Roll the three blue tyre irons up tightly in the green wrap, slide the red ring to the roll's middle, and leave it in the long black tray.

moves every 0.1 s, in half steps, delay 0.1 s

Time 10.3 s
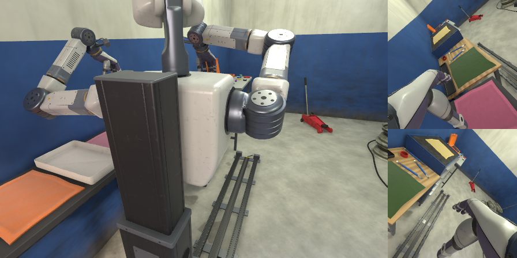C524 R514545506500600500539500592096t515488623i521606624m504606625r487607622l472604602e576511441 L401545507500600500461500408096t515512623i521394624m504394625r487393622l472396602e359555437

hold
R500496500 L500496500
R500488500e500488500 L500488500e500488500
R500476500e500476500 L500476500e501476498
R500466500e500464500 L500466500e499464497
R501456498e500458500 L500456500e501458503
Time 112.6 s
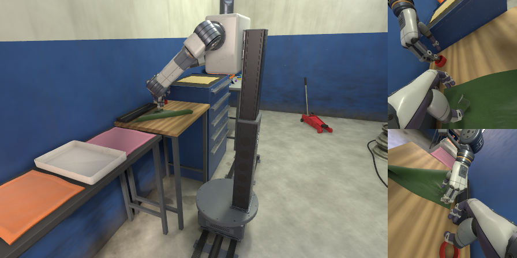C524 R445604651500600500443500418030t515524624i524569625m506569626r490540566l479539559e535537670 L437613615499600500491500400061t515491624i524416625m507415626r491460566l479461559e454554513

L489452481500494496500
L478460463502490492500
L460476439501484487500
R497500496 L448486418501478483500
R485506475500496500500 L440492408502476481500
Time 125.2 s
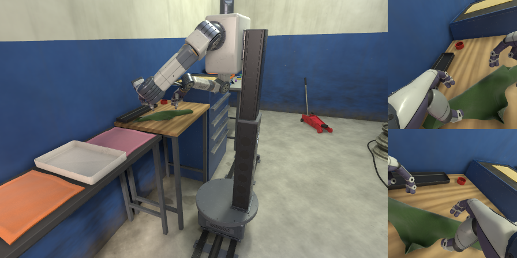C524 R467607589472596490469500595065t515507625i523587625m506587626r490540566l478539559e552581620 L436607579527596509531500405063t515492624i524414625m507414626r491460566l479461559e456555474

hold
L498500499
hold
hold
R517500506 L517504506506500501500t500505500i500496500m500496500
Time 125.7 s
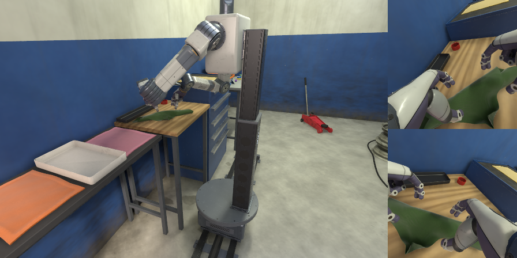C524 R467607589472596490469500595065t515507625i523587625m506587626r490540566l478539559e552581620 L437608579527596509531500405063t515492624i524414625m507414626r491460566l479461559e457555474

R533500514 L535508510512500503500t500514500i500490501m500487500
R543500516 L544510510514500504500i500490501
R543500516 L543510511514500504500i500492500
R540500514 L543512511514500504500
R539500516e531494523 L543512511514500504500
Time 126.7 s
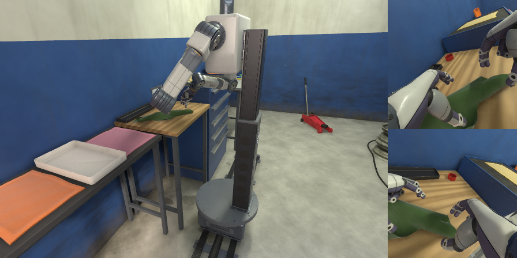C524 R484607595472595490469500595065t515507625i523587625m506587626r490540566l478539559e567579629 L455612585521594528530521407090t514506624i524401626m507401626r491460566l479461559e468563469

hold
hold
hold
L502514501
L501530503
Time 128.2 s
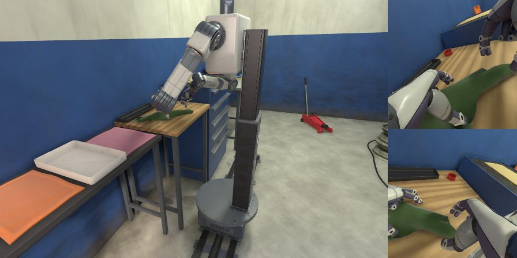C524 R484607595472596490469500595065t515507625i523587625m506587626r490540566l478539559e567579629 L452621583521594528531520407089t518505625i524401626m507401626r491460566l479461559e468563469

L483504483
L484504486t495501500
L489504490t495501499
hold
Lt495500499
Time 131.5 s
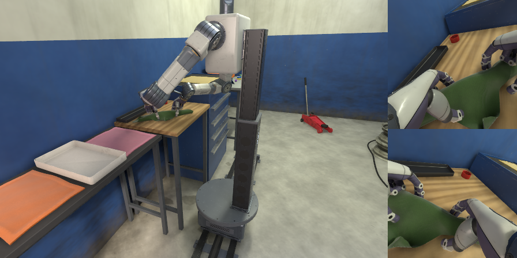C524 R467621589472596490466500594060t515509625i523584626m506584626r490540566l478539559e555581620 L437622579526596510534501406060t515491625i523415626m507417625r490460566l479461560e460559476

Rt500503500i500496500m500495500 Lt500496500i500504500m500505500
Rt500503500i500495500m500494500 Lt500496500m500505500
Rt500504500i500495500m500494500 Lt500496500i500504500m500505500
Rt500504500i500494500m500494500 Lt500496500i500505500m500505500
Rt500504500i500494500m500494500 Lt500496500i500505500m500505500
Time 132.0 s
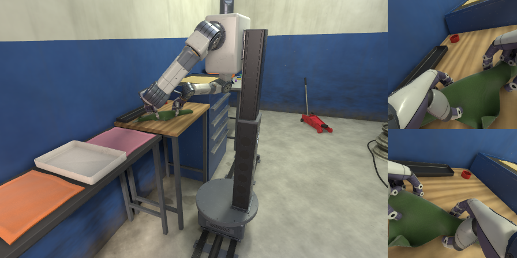C524 R467621589472596490466500594047t515514625i523576626m506576626r490540566l478539559e555581620 L437622579526596510534501406047t515485625i523421626m507424625r490460566l479461560e460559476

Rt500504500i500494500m500494500 Lt500496500i500506500m500505500
Rt500505500i500493500m500494500 Lt500496500i500506500m500505500
Rt500505500i500493500m500494500 Lt500495500i500507500m500505500
Rt500505499i500493499m500494499 Lt500495500i500507500m500505500
Rt500506499i500493499m500493499 Lt500495500i500507500m500506500
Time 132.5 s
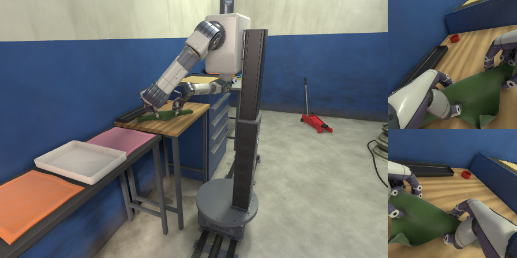C524 R467621589472596490466500594030t515522625i524566626m506567626r490540566l478539559e555581620 L437622579526596510534501406031t515478625i523431626m506433626r490460566l479461560e460559476

Rt500505500i500493500m500494500 Lt500495500i500507500m500506500
Ri500495500m500495500 Lt500494500i500507500m500506500
Rt500505500i500494499m500494499 Lt500494499i500508499m500506499
Rt500507500i500492499m500493499 L500500500498500499500t500493499i500508499m500507499
Rt500503499m500493499 Lt500496499i500509499m500507499
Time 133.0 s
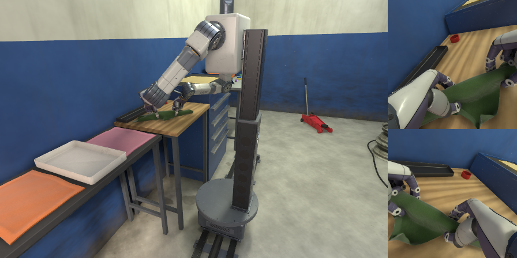C524 R467621589472596490466500594024t515523625i524561626m506562626r490540566l478539559e555581620 L437621579526596510534501406023t515476625i524438626m507438626r490460566l479461560e460559476

Rt500508499i499496499m500496499 Lt500492498i499505498m499504498r500500499
Rt501517496i498492497m500493496r500500498l501500499 Lt501484497i498508497m499507497r500500498l500500498
Rt502524494i497490496m499490495r500500497l501500497 Lt502476494i497511496m499509496r500500497
Rt502525494i497488496r500500497 Lt502476494i498512496m499510496r500500497l501500497
Rr500500497l501500497 Lr500500497
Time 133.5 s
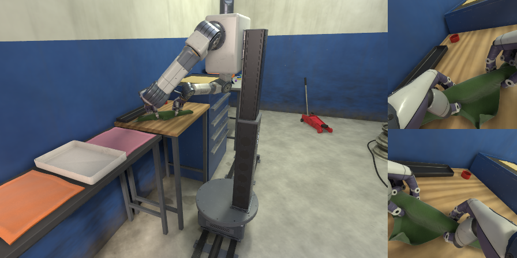C524 R467621589472596490466500594022t515523625i524560626m506560626r490540563l479539557e555581620 L437621579527596510534500406021t515476625i524440626m506439626r490460563l479461557e460559476

Ri498488496r500500497 Lr500500497l501499497
Rr500500497l500500498 Lr500500497
Rr500500497l500500498 Lr500500497l500500498
Rl500500498 Lr500500497l500500498
Rr500501497l500501498 Ll500500498
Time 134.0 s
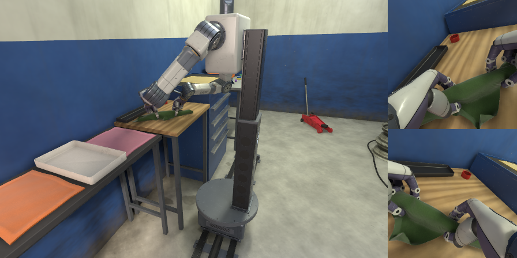C524 R467621589472596490466500594022t515523625i524560626m506560626r490540559l479540554e555581620 L437621579527596510534500406021t515476625i525440626m506439626r491460559l479460554e460559476

Rl500501498 Lr499499498l500499498
Ll500499498
Rr499501499l500501499
Lr500499499l500499499
Rr500502499l500501499
Lr500498499
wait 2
Rr499501500
hold
R500500500 L501498498
R500490500 L501490498e494492495
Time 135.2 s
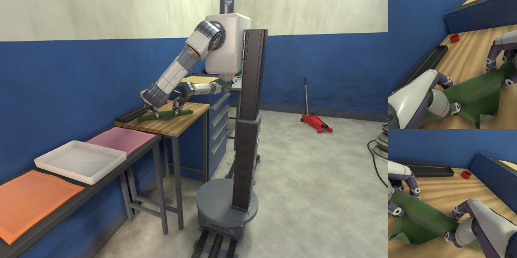C524 R467621589472596490466500594022t515523625i524560626m506560626r490543556l478542551e555581620 L437621579527596510534500406021t515476625i525440626m506439626r490457556l478458551e460559476

R500478500 L500478500e490488493
R499466502 L499462502
R499458502 L499452502
R498450504 L497446505
R494450508e482494509 L492448512
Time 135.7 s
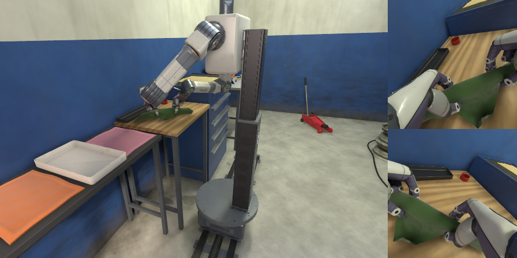C524 R467614589472596490466500594022t515523625i524560626m506561626r490543556l478542551e553581621 L437614579527596510534500406021t515476625i525440626m506439626r490457556l478458551e457555474

R486458520500498500500e480492519 L484456525500498500500
R478468534500496500500e483490527 L475468539501494498500
R472476546500494500500e486488531 L467476551501492498500m500511495
R466482553500494500500e486484533 L463480555500492500500
R466486555500494500500e487484536 L462480557501494503500
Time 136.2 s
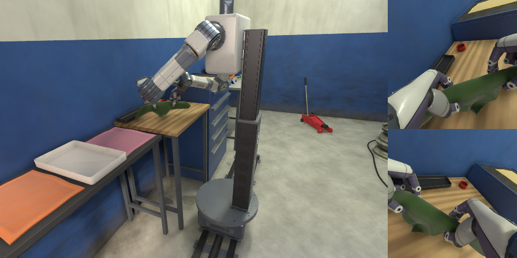C524 R461605597473596489464500593022t516523625i524560626m506560626r490543556l478542551e549578627 L431605588527596511537500407021t514476625i525440626m506439626r490457556l478458551e453554484

R466484555500494500500 L460480556501494503500
R466484555500492500500m500490495 L461482555500492500500
R465484556500492500500 L460480556500492500500
R465484556500494500500 L460480556502492501500
R466484555500494500500m499490496 L460480556501492503500
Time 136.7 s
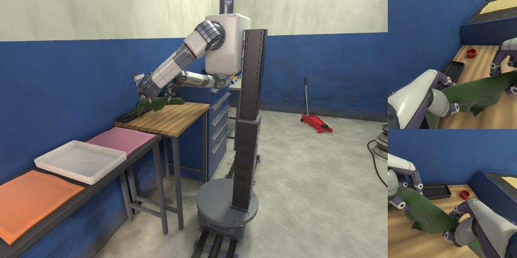C524 R452602612474596488458500591022t518523625i524561627m507559626r490543556l478542551e545574636 L421601602526596512543500409021t513476625i525441626m506438627r490457556l478458551e449551500

R466484555500492500500e486478535 L460480556499492502500
R467486555500492500500e486476535 L465480552499492502500
R467484555500494500500e486478531 L477486531
R469484552500494500500t498524493e486480524 L490492511
R479490530e492486516
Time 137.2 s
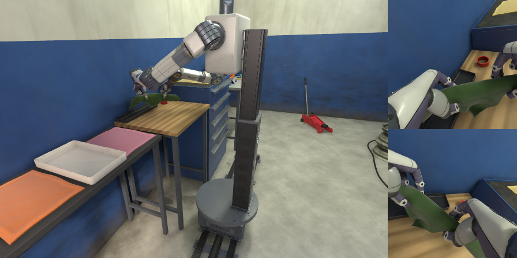C524 R442598626475596486454500589022t517523625i524561627m506560626r490543556l478542551e541569643 L412597614525596513547500412021t513476625i525441626m506438626r490457556l478458551e448547513

L504498497
R500496500 Lt503476493
hold
L502498501
hold
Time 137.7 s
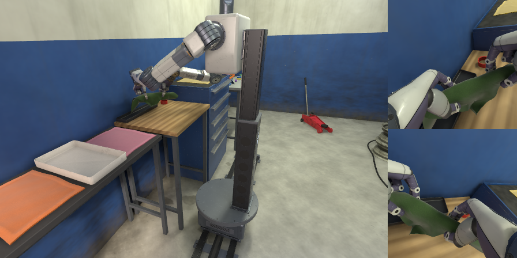C524 R440598629475596486453500588022t514524625i524560626m506561627r490543556l478542551e541568644 L412597614525596514548500412021t514476625i525440626m506440626r490457556l478458551e448547512

hold
hold
hold
hold
hold
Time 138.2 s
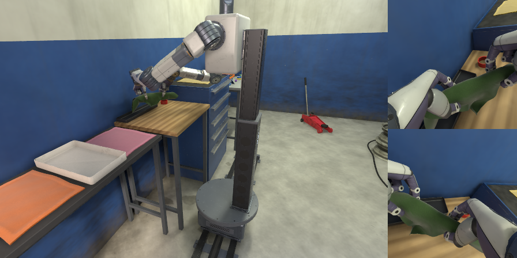C524 R440598629475596486453500588022t514524625i524560626m506561627r490543556l478542551e541568644 L412597614525596514548500412021t514476625i525440626m506440626r490457556l478458551e448547513

hold
hold
hold
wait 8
B500501498
B500503495
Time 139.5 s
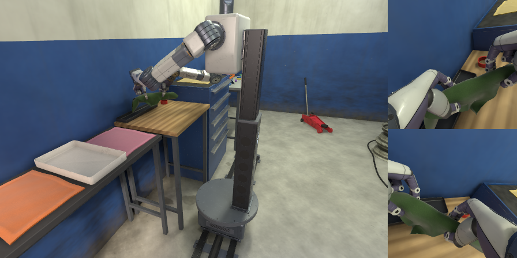C524 R440598629475596486453500588022t514524625i524560626m506561627r490543556l478542551e541568644 L412597614525596514547500412021t514476625i525440626m506440626r490457556l478458551e448547513

B500504492
B500505490
B499506488
B499507486
B500507485
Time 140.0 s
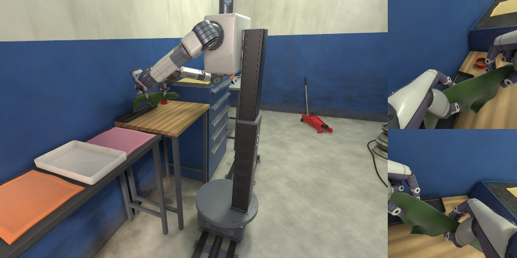C524 R443598631474596487456500590022t514524625i524560626m506561627r490543556l478542551e544568642 L414597617525596513544500410021t514476625i525440626m506440626r490457556l478458551e446547514

B500508484
B499508483
B499509482
B499509483
B499508484
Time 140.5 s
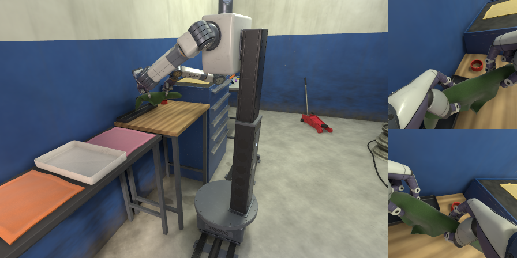C524 R448598634473596489463500593022t514524625i524560626m506561627r490543556l478542551e549568638 L418597622526596511538500407021t514476625i525440626m506440626r490457556l478458551e443547517

B499508484
B499507485
B499507487
B499505489
B499504491
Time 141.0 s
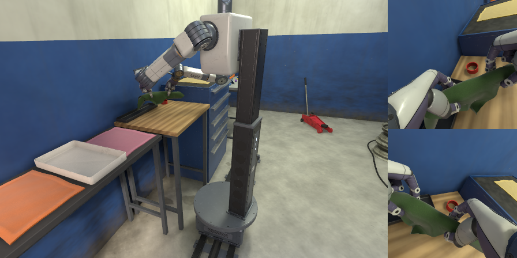C524 R451598636473596490467500594022t514524625i524560626m506561627r490543556l478542551e553568635 L421597625526596510533500406021t514476625i525440626m506440626r490457556l478458551e441547519

B500503493
B500503496
hold
B500501498
B500501496
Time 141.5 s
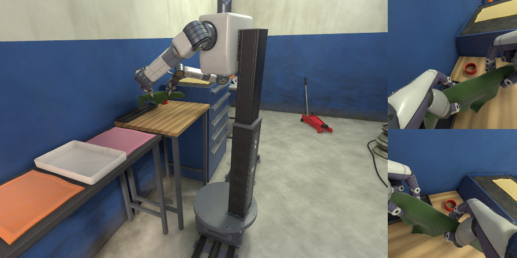C524 R452598636473596491468500595022t514524625i524560626m506561627r490543556l478542551e554568634 L422597626527596509532500405021t514476625i525440626m506440626r490457556l478458551e440547520

B499503494
B499504492
B499505489
B499506487
B499507486
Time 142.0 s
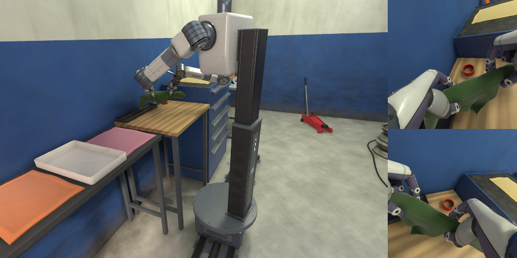C524 R455598637472596492471500596022t514524625i524560626m506561627r490543556l478542551e557568632 L425597628527596508529500404021t514476625i525440626m506440626r490457556l478458551e439547522

B498508485
B498508484
B498508483
B497508482
B498509483
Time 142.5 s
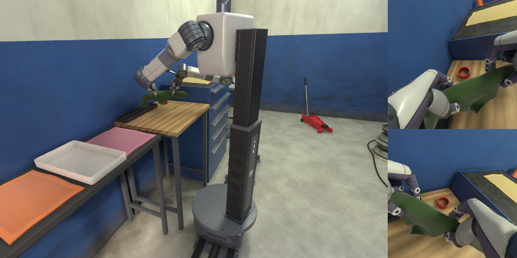C524 R460598639472596493477500597022t514524625i524560626m506561627r490543556l478542551e561568627 L429597632527596507523500403021t514476625i525440626m506440626r490457556l478458551e438547524

B498509484
B497507485
R501498498 B498506486
B499506487
B498505489
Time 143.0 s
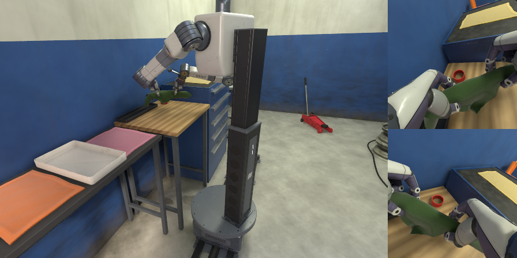C524 R465598640471596495483500598022t514524625i524560626m506561627r490543556l478542551e565568623 L434597635528596505517500402021t514476625i525440626m506440626r490457556l478458551e436547527

B498504491
B499503494
B499502496
hold
B500501497
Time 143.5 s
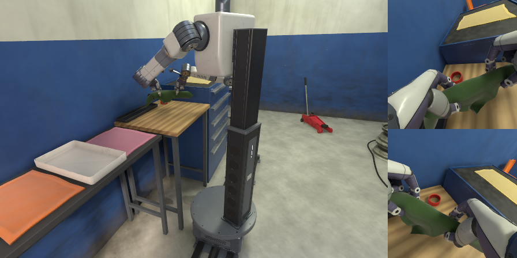C524 R467598640471596496485500599022t514524625i524560626m506561627r490543556l478542551e567568621 L436597635528596505515500401021t514476625i525440626m506440626r490457556l478458551e436547528

B499503494
B498505489
B498507486
B497507485
B497507485
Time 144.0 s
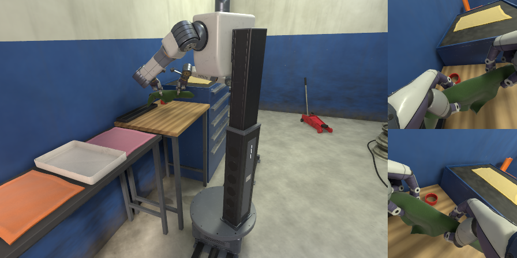C524 R471598641471596497489500599022t514524625i524560626m506561627r490543556l478542551e570568617 L440598637528596503511500401021t514476625i525440626m506440626r490457556l478458551e435547530

B498506486
B498505489
B498503493
hold
hold
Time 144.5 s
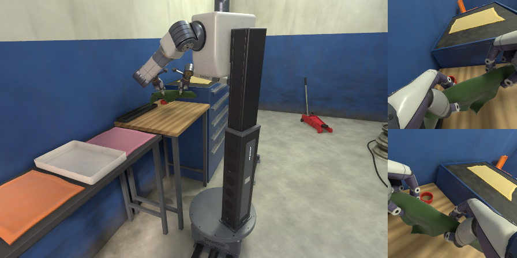C524 R474598641471596498492500600022t514524625i524560626m506561627r490543556l478542551e572568614 L443597639528596503508500400021t514476625i525440626m506440626r490457556l478458551e435547531

hold
hold
hold
hold
R505516489 L505516489
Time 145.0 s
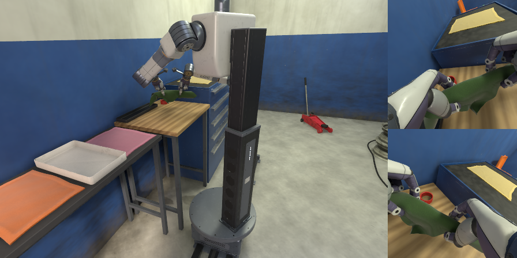C524 R474598641471596498492500600022t514524625i524560626m506561627r490543556l478542551e572568614 L443598639528596503508500400021t514476625i525440626m506439626r490457556l478458551e435547531

R508536479 L508536479
R510548474 L510550474
R510546474 L510546474501500498500
R511544472 L513544473
R512540470 L511540472
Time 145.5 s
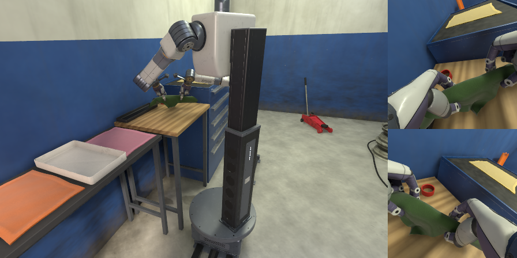C524 R476609635471596498492500600022t514524625i524560626m506561627r490543556l478542551e576572609 L445609633529596503508500400021t514476625i525440626m506439626r490457556l478458551e436553526

R512534470 L512536470
R513532468e515508487 L513530468
R514524467 L514526467
R514518467 L514520467
R514514465 L514514465
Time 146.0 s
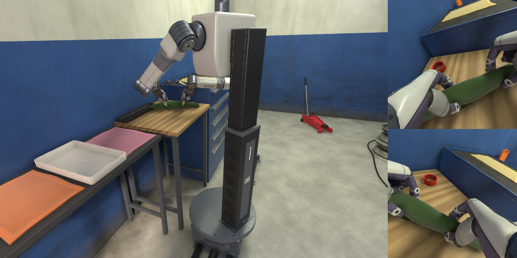C524 R480618626471596498492500600022t514524625i524560626m506561627r490543556l478542551e580574605 L448618624529596503508501400021t514476625i525440626m506439626r490457556l478458551e436558518

R514510465 L514510465
R514508465 L514508465
R514508467 L514508465
R512510470 L512510470
R509510476 L508512477
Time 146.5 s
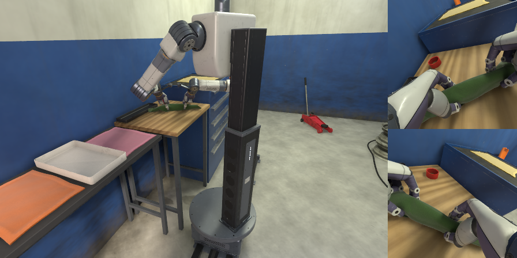C524 R483619619471596498492500600022t514524625i524560626m506561626r490543556l478542551e583576600 L452620616529596503508501400021t514476625i525440626m506440626r490457556l478458551e436561509

R505510485 L506508487
L503506495
hold
hold
hold
R501510498 L501506498
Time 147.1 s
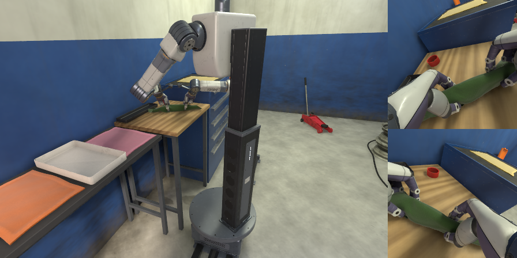C524 R484620617471596499492499600022t514523625i524560626m506561626r490543556l478542551e583577599 L452620615529596503508501400021t514476625i525440626m506440626r490457556l478458551e436561508

Rt502513497i499498499m500499499r500499502l500499501 Lt502484496i498504498m500503498r500501502l500501501
Rt501493500i500518501m500518501r500499503l501498505 Lt501499499i499490500m500490500r500501504l501503503
Rt501479500i500529500m500530500r500498508l501498508 Lt501510499i499482499m500482499r500502508l501502507
Rt501475499i499526499m500529500r500498507 Lt501513500i499482499m500482500
Rt500483499i499517498m499521499 Lt500512500i500488499l500500504
Rt500494499m500506499r500499503l500500502 Lt500506500i500496500m500496500r500500502l500500502
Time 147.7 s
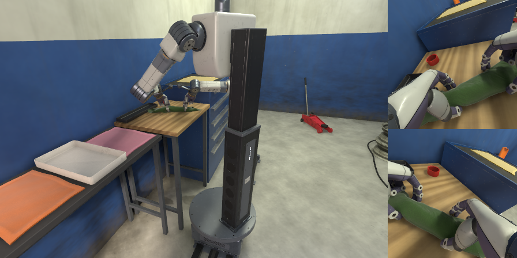C524 R484621617471596498492500600074t515502625i523590626m506592625r490541564l479539559e583577599 L452621614529596503508500400052t515487625i523420625m506420625r490460564l479461558e436561508

R500500500i500503499 Lr500500502
Lt500499500
hold
hold
Lt500498500
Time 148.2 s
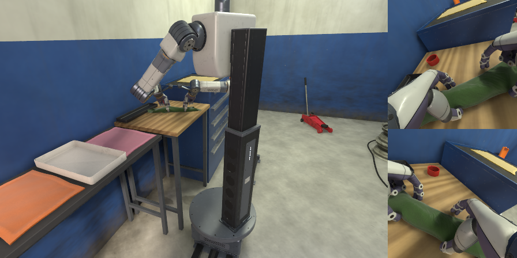C524 R484621617471596498492500600077t515501624i523593625m507593625r490540566l478539560e583577599 L452621614529596503508500400054t515488624i523420626m506419625r490460566l479461559e436561508

Rt500501500
Lt500498500
R500496500 Lt500498500
R500476500e501494512 Lt500498500
R500452500 L500496500t500498500
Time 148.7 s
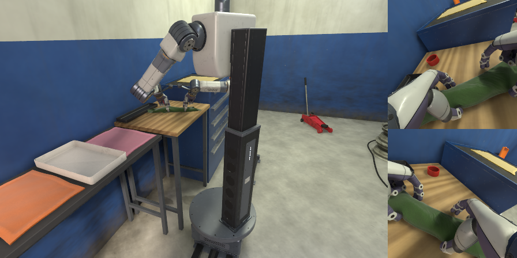C524 R484619617471596498492500600077t515501624i523593625m507593625r490540566l478539560e583576600 L452621614529596503508501400053t515487625i524420626m506419625r490460566l479461559e436561508

R499440502 L500476500
R496440503500498500500 L500452500t500498500e479482497
R485448513506484492500 L500440500t500499500
R471456528510468483500 L503440499t500501500
R455470545515452474500 L509454500
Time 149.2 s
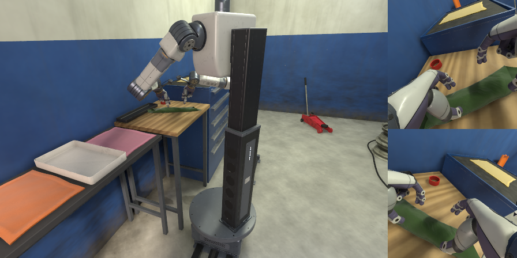C524 R481605620477597499481497598077t515501624i523593625m507593625r490540566l478539560e579573606 L453610614529596503508501400051t515486625i523420626m506419625r490460566l479461559e432558507

R441480556520440467500e445452574 L514468502
R436484561521434464500e441444574 L518482504
R436484561521432464500e441440565 L521490503499500502500
R434486560521432464500 L526494501
R435492558525432465500 L529496500499500502500
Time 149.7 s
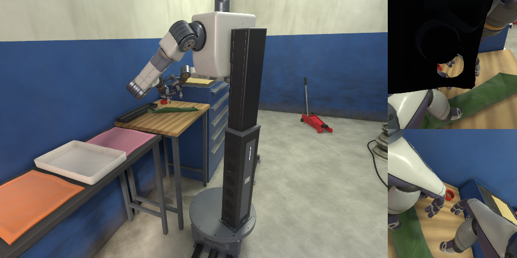C524 R466601635506599513429496570077t515501624i523593625m507593625r490540566l478539560e563559623 L457605615528596503508500400052t515487625i523420626m506419625r490460566l479461559e432557508

R439502555532432475500 L528498502
R441512554538434485500 L528498502499500502500
R446522554544436492500 L528498502
R447528552546436497500 L530498503501500503500
R448532555547434498500e485478513 L530500503
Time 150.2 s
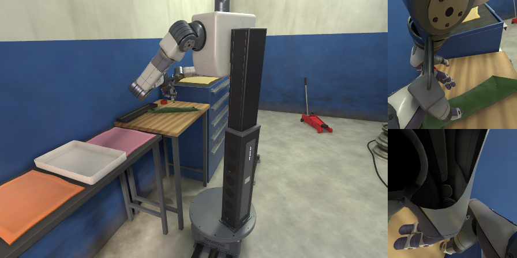C524 R450603651503587550402494517077t515501624i523593625m507593625r490540566l478539560e555550629 L465604615526596503508500400052t515487625i523420626m506419625r490460566l479461559e434559509

R448534555547434498500e480476510 L536502504499500502500
R448536555546434497500e471478506 L554504503
R452534550543438498500e463482498 L576508507
R471522533529460500500 L588512506
R490508511511484501500 L590510507
